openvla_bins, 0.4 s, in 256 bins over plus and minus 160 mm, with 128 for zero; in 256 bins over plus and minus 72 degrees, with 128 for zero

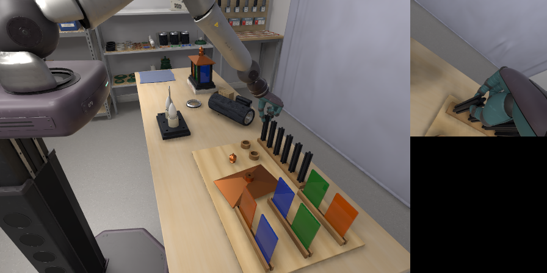R 246 -71 900, 0 83 56, 95 -17 25, 3, tips 15 34 124, 16 60 125, 6 44 67, -10 41 58, -21 40 53. Base. Camera 578, 1 -83 -56

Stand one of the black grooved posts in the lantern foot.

120 86 110 128 124 126 0 128 128 128 128 128 128 128 129 126 128 128 128 128 129 127 128 128 128
